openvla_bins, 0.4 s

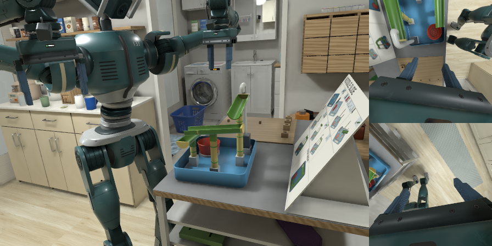R -288 -66 618, 8 95 31, -77 25 -59, 110. L 124 -202 954, 4 96 26, -76 -14 63, 60. Base. Camera 423, -8 -95 -31

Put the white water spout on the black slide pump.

128 128 128 128 128 128 255 115 123 141 134 143 126 139 128 128 128
